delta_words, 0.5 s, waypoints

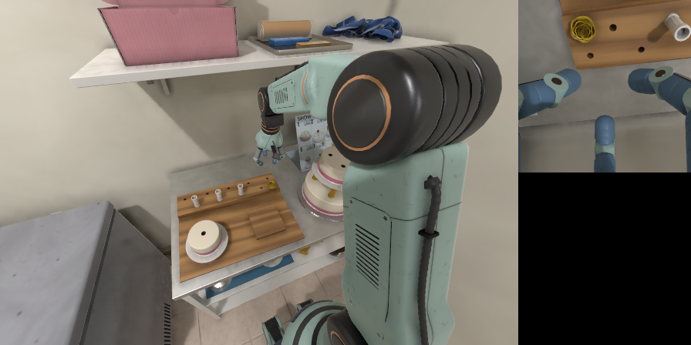R 31 445 520, -4 99 16, -95 -9 31, 43, tips 0 -30 147, 26 15 146, -25 15 147. Base. Head -21 45. Camera 683, 0 71 71, 100 0 0

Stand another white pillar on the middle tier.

R left 111 down 94 near 17 ccw 16 open 1t500500500i501501500m499500500
